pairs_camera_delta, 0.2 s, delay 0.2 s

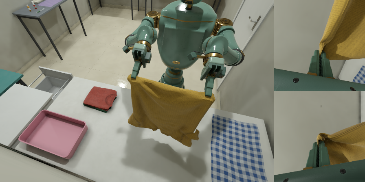R -11 -61 574, -27 92 -29, 14 34 93, 3. L 258 9 511, -28 92 -28, 14 33 93, 3. Base. Camera 964, -3 -62 -78

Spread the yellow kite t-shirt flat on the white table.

R: position x=+2 y=-12 z=+0 rotation rx=-0.1 ry=+0.0 rz=+0.0 grip=-2 | L: position x=+3 y=-12 z=+0 rotation rx=-0.1 ry=+0.0 rz=+0.0 grip=-1 | base forward=+0 left=+0 turn_left=+0.0
